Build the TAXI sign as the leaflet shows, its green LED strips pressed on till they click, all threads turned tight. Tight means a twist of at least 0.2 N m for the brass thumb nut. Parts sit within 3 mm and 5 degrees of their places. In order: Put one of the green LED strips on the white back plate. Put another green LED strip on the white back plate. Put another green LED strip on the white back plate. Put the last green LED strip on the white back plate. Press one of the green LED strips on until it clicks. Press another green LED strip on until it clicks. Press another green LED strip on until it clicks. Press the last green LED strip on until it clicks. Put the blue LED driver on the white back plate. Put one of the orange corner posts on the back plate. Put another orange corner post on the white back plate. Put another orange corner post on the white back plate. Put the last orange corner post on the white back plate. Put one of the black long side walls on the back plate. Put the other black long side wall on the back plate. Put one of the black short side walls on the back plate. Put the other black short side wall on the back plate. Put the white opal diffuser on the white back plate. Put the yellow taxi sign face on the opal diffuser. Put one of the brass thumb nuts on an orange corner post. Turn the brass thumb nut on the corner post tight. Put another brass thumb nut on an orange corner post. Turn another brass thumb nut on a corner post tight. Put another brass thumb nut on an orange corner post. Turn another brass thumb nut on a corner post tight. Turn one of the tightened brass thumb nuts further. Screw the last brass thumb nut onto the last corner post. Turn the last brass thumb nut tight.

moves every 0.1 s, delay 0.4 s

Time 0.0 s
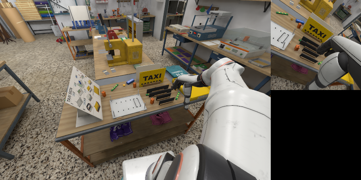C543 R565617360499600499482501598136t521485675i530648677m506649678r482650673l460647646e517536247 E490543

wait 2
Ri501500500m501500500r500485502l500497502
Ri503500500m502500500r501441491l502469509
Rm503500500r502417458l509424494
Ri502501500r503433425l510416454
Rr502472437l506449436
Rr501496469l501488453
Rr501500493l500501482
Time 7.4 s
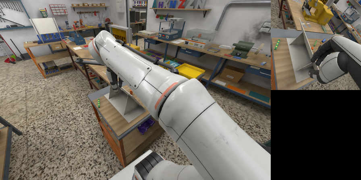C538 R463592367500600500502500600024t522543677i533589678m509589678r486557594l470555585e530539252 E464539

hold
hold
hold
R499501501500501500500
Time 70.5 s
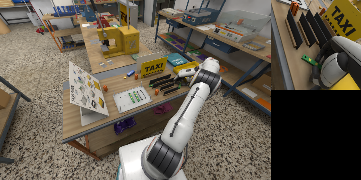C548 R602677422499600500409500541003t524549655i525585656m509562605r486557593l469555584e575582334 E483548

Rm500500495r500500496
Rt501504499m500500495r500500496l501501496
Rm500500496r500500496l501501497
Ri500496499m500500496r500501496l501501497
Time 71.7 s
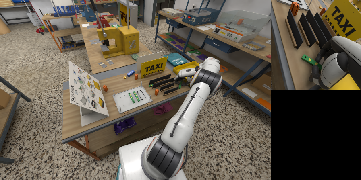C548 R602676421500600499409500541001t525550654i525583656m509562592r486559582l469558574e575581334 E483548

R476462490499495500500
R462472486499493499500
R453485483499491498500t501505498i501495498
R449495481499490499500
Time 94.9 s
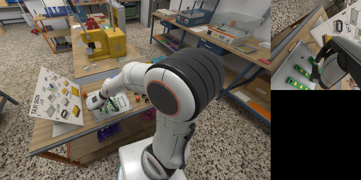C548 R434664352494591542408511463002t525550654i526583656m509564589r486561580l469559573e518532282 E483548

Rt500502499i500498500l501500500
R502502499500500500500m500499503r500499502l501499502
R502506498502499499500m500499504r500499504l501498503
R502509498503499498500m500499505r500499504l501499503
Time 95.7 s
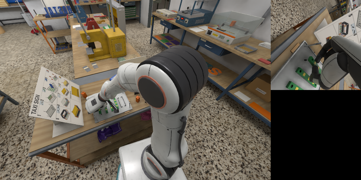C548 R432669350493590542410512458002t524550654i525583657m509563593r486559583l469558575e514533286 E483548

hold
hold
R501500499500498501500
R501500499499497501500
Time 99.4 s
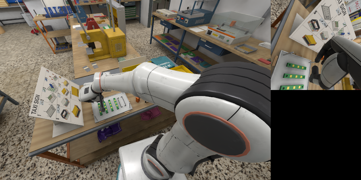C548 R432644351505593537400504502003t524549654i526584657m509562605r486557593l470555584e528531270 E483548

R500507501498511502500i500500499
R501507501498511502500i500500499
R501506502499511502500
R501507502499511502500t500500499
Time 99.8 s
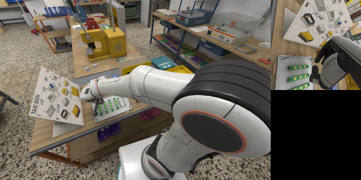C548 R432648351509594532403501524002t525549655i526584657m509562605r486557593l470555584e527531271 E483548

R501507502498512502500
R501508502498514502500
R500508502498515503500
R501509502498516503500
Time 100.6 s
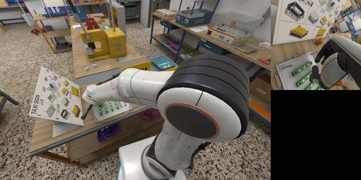C548 R432655352513597522418498558002t524550654i526584656m509562605r486557593l470555584e522531275 E483548

R501510502497517503500
R501511502497517503500
R502511503498517503500
R502510502498516502500
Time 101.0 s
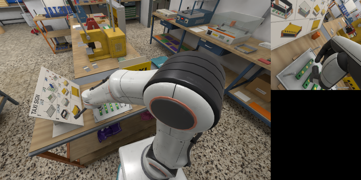C548 R432660353513598514436498577002t524549654i526584656m509562605r486557593l470555584e516532278 E483548

R501509501498514502500
R501505501499508501500
R501501500500502500500
R501499500
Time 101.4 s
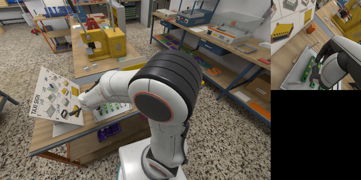C548 R432665354511599506458499591002t524549654i526584656m509562605r486557593l470555584e510533281 E483548

R501499500500500500500
hold
R502500500
R502507500
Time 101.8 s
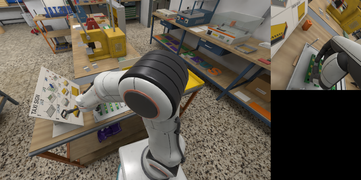C548 R432668354510599503471500596002t524549654i526584656m509562605r486557593l470555584e507534283 E483548

R501514500
R501516500
R501513500
R502512499
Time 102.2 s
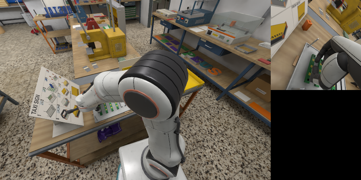C548 R432668354510599503471500596002t524549654i526584656m509562605r486557593l470555584e507534283 E483548

R502516498i499503502
R503516498t501502500i500501502m500500499r500500499l500500499
R502515498t501505500i500499502m500499495r500500496l501500496
Rt501505500i500498502l501501496
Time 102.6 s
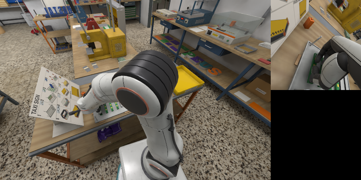C548 R432673355510599504471499596002t524549654i526583654m509562605r486557593l470555584e503535285 E483548

R502515498m500500495r500500496l501501496
Rm500500495r500500496l501501496
R502516498r500500496
R502517498m500500496r499501496l500501497
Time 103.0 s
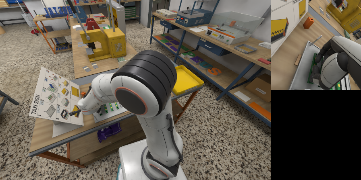C548 R431673355508600504472498596000t524551653i526583652m509561602r486557591l470556582e502535286 E483548

Rm500500496r499501496l500501497
hold
Rm500501496r500501497l500501497
hold
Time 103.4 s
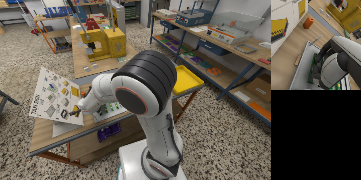C548 R431673355508600504472498596000t524551652i526583652m509561596r487557586l470557577e502535286 E483548

R502516498
R502507498m500502498r499502499l500501499
R503496498
R512493503r500502499
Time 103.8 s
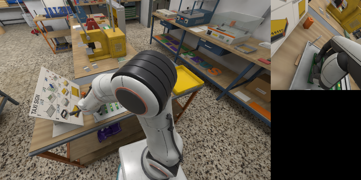C548 R431673355508600504472498596000t524551652i526583652m509562591r486558581l469558574e502535286 E483548

R522493509t500496501i500502502m499498512r500498509l502497509
R524497510i499503502r500498510l501497509
R518501507m500499509
R508501503t500499501m500500503r500500503l500500502
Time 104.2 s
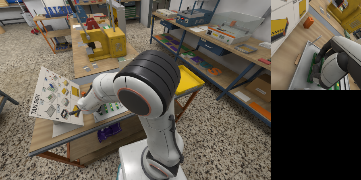C548 R433672355510599503471500596000t525553653i526581655m509564589r485560580l469560572e504535285 E483548

Rm500500503r500500503l500500502
R501499500500500500500m500500503r500500503l500500502
R502502500m500500503
R503507501m500501503r500499502l501499501
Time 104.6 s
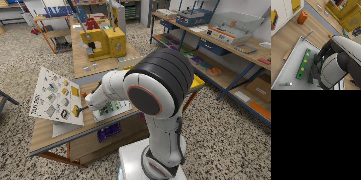C548 R441672358510599503471500596003t525549654i525585657m509562600r486558590l469557581e509534284 E483548

R503511501l501499501
R503515500l501499501
R503517499
Rt500503500i500500502m500500498r500501498l500500499
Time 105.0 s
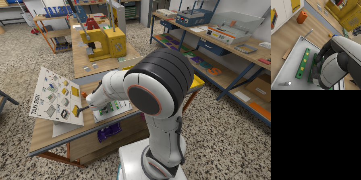C548 R441672358510599503471500596002t525549655i525584656m509561604r486558593l469556583e509534284 E483548

Rt500505499i500498501m500499495r500500496l501500496
Rr500500496l501501496
Rm500500495r500500496l501501496
R503515498m500500495r500500496l501501496
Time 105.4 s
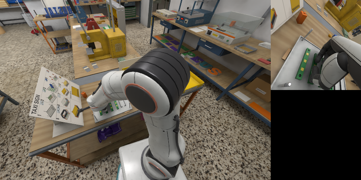C548 R441673360508600504471499596002t524549653i526582653m509562605r486557594l470555584e507534286 E483548

R503516498m500500496r500501496
Rm500500496r500501496l500501497
Rm500500496r500501496l500501497
Rm500500496r500501496l500501497
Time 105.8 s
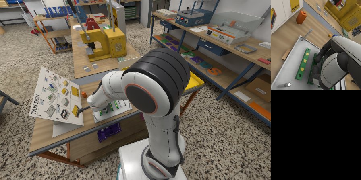C548 R441673360508600504471499596001t524550653i526582653m509562599r486557589l470556579e507534285 E483548

Rm500501496r500501496l500501497
hold
R503509498i500499502m500501500r499501500l501500500
R503498498t500501501i499501502m500499507r500498503l501498503
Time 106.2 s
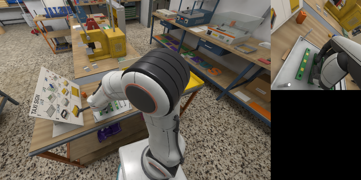C548 R441673360508600504471498596001t524550653i526582652m509562593r486558584l470558575e507534286 E483548

R510493502t500498501i499503503m500499508r500499507l501498506
R520492508t500496502i499504503m500500508r500499506l500498506
R524496510t500496501m500500505
R521501508t500500501i500500501m499500507r500500507l500499506
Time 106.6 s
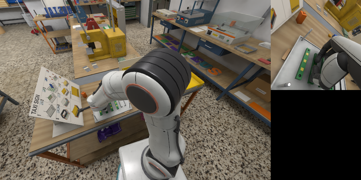C548 R441673359509600503471499596000t524551653i526582653m509563591r486559581l470558573e508534285 E483548

R513505505i500498500m499500503r500500503l500500502
R506509502t500502500m500500503r500500503l501500503
R502512500m500501502r500500502
R502515498
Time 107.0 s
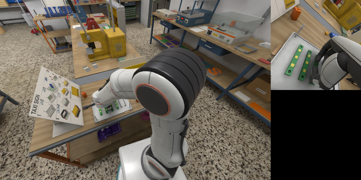C548 R449671362510599502471501596005t524548655i525586657m509561601r486557589l469556580e512533283 E483548

R502516497t500501499i500500501m500501500r499500500
Rt500503499i500499501m500500497r499501496l500501497
R502515497t501505499i500497501m500500495r500500496l501500496
Rm500500495r500500496l501501496
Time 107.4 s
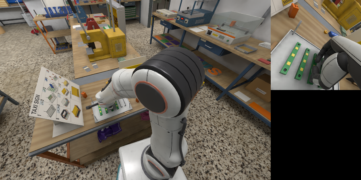C548 R451673364509600503471499596002t524549654i526583654m509561605r486557593l470555584e512533284 E483548

Rm500500495r500500496l501501496
R502515497m500500496r500500496
R502516497m500500496r500501496l500501497
Rm500500496r500501496l500501497
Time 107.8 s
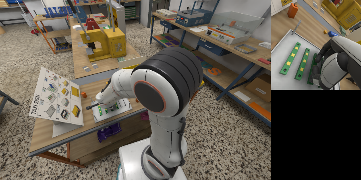C548 R450673364508600504471499596002t524549653i526583653m509562601r486557590l470556581e511533285 E483548

Rm500500496r500501496l500501497
Rm500500496r500501496l500501497
hold
Rm500501497r499502498l500501498
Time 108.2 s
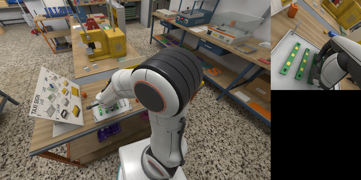C548 R450673364508600504471498596002t524549653i526583653m509562595r486557585l470557577e511533285 E483548

R502509497
R502498497
R509493501t501503500i500498502m500501500r500502499
R520492507t500501500m500501501r500501500l501500501
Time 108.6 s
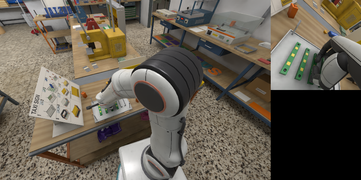C548 R450673364508600504471498596002t524549653i526583653m509562591r486558581l469559573e511533285 E483548

R524496510t499494502i499506502m500499517r500497514l502496512
R521501509t499497502i499503502
R512506505t500498501
R505509501i500499500l500500502
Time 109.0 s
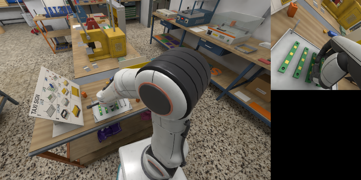C548 R454671364510599503471500596000t525553653i526581655m509564589r486561580l469559572e514532283 E483548

R502511499l500500501
R502515498500500499500
R502516498
R502515497t500501500m500500499l500500499
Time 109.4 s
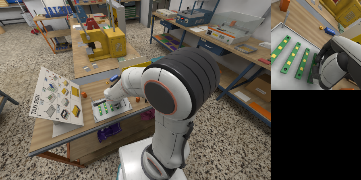C548 R460672367509600503471500596002t524549655i525584656m509562605r486557593l470555584e516532283 E483548

Rt500504500i500500502m500500496r500500496l500501497
Rt500505500i500499502m500499495l501501496
Rm500500495r500500496l501501496
R502515497m500500495r500500496l501501496
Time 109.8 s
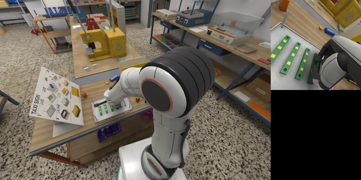C548 R460673368509600504471499596002t525549653i526582653m509562606r486557594l470555585e515532284 E483548

R502516497m500500496r500501496
Rm500500496r500501496l500501497
Rm500500496r500501496l500501497
Rm500500496r500501496l500501497
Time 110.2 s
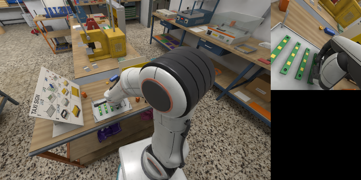C548 R460673368508600504471498596001t524550653i526582653m509562600r486557589l470556580e515532284 E483548

Rm500500496r500501496l500501497
hold
R502509498t501504500i500499502m500500499r500500499
R502498498t500500501i499501503m500500506r500499505l501498503
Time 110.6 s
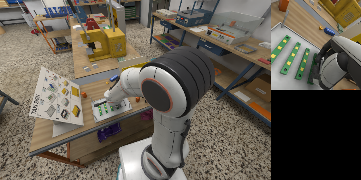C548 R460673368508600504471498596001t524550653i526583653m509562594r486558584l470558576e515532284 E483548

R500485501499498498500t500492501i499508503m499498511l501497510
R498470506500495499500t499487501i498512502m499498511r500499510
R496462511500493499500m500500504
R496461512499492500500m500501503r500500506l500500503
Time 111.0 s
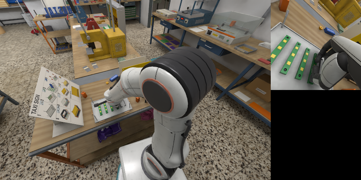C548 R460673368509600504471499596000t525551653i526583654m510562591r486559581l469559573e516532284 E483548

R496468510499493500500m500502503
R497475508500495500500
R499485505500497500500
hold
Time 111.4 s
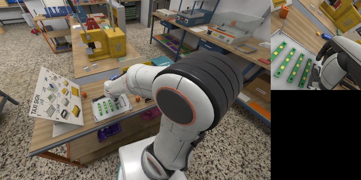C548 R459660371510599504464500593017t524539654i524594657m509561602r486557592l470556583e521531278 E483548

hold
hold
hold
hold
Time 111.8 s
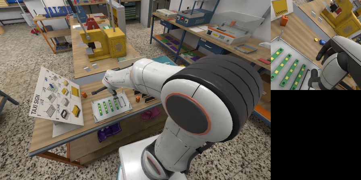C548 R458651374510599504458500591019t524538654i524595657m509562605r486557594l470556585e524531274 E483548

R501500500
hold
R501500500
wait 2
R501500500
Rt501496507i500507509m500500508
Rt500481518i499523519m499504530
Rt501465521i502540519m497535560
Rt500455512i507537510m499570561
Rt498467503i508526501m501579535
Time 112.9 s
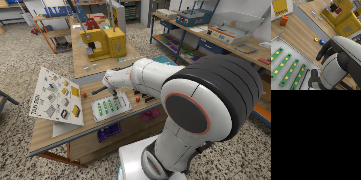C548 R458652374510599504458500591019t524538654i524595657m509562605r486557594l470556585e524531275 E483548

Rt497484498i507512498m503545507
Rt498495499m502521499
hold
Ri501503499
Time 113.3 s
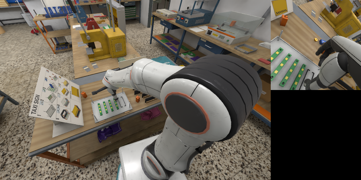C548 R458652374510599504458500591095t524501677i526637679m506598670r486557594l470556585e524531275 E483548

Rt500501501i501501500m500499500
R499499507500498500500t500506501i501496500m500493500
R496499519500496501500t500512501i500490500m500488500
R493499531499494501500t500514502i500489500m500488500
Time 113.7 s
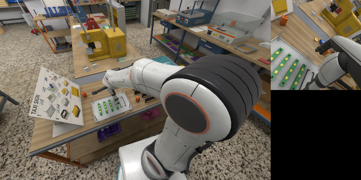C548 R458652374510599504458500591136t522484675i533645678m509648678r486557594l470556585e524531275 E483548

R492499538499493501500t500510501i500490500m500488500
R491498542499492502500i500489500m500488500
R491498543499492503500i500490500m500488500
R490498545500492503500t499502498i500490500m500488500
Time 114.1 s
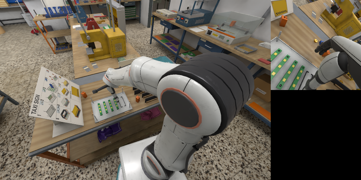C548 R457651378509600504455500589129t522490676i534639679m509642678r486557594l470556585e522531278 E483548

R490498547500491503500t499508499i500490500m500488500
R489498548500491503500t500510500i500490500m500488500
R489498548500491503500t500511500i500489500m500488500
R489499547500491503500t500511500i500488500m500488500
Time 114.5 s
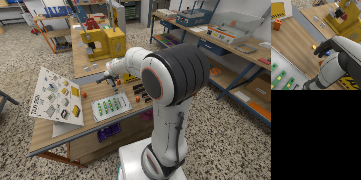C548 R452651395507600502445502583103t522501677i533625678m509625678r486557594l470556585e515534291 E483548

R489502545500491503500t500510500i500488500m500495500
R490508541500492503500t500511500i500494500m500495500
R493516531500495502500t500511500i500497500
R495521520500497502500t500511500
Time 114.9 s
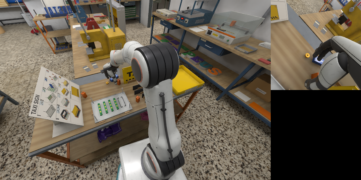C548 R447651416504600500434502575078t521511677i533612678m509610678r486557594l470556585e510541309 E483548

R497522510501498502500t500502499i500497499m500497499r500500499l501500499
R500519503t500501500i500499500m500499500r499500500l501500500
R501510499t500501500
Rt500505500i500499500m500499500r500500499l500500499
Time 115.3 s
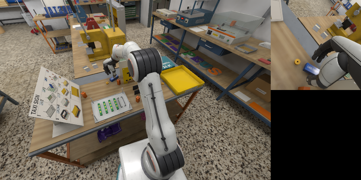C548 R442655433502600498425502566055t521525677i533601678m509601678r486557594l470556585e506553326 E483548

Rt500503500i500501500m500501500r500500501l500499500
Ri500501500m500501500r500500501l500499500
Rm500501500r500500501l500500501
hold
